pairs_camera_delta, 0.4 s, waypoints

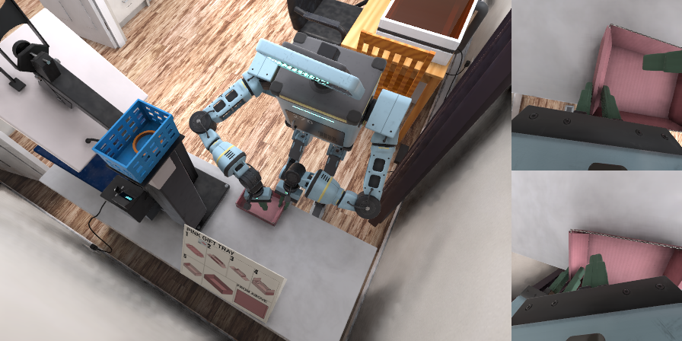R 41 165 1433, 31 63 71, -93 3 37, 0. L 126 162 1472, -19 72 67, -87 -44 22, 18. Base. Camera 2178, -6 -46 -88

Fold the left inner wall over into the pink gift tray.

R: position x=+36 y=+27 z=-22 rotation rx=+0.9 ry=-0.1 rz=-0.5 grip=+1 | L: position x=+5 y=+3 z=+7 rotation rx=-4.1 ry=+0.9 rz=-0.2 grip=-11 | base forward=+0 left=+0 turn_left=+0.0
